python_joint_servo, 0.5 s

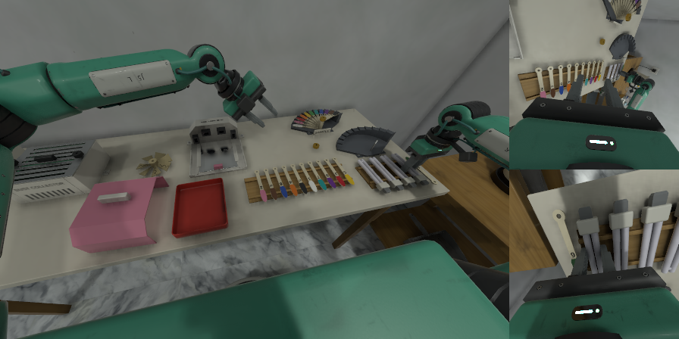R joints 122 98 -121 101 -94 91 3, 417 -645 23, 0 0 -100, -2 100 0, 25. L joints 104 19 -92 95 -65 48 -108, 558 -142 206, 1 -70 -71, 0 -71 70, 40. Torso joints 493. Base. Head -12 49. Camera 130 -18 481, 64 -13 -75, -20 -98 0
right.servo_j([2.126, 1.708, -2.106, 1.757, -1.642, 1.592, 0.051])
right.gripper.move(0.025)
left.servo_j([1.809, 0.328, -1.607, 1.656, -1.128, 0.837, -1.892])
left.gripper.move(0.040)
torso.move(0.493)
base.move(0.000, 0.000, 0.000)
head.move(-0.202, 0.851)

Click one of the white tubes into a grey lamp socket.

right.servo_j([2.154, 1.681, -1.962, 1.768, -1.609, 1.765, 0.036])
right.gripper.move(0.019)
left.servo_j([1.808, 0.329, -1.607, 1.657, -1.127, 0.837, -1.892])
head.move(-0.200, 0.851)
